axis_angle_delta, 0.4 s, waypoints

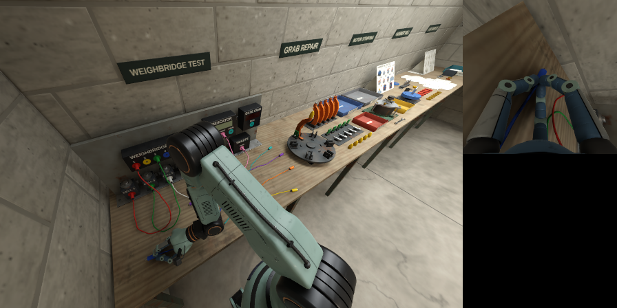R 328 321 878, 18 89 -43, 89 4 46, 3, tips 0 -10 147, 7 3 146, -9 7 147. Base. Camera 40 167 1567, 62 -38 -69, -52 -85 0

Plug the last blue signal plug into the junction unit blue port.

position: -0.1 0.0 2.7; rotation: -0.95 0.29 0.08 1.8; gripper: 0.0; thumb: 0.0 0.4 -0.2; index: -0.2 -0.1 -0.1; middle: 0.3 -0.4 -0.2
base: 0.0 0.0 0.0
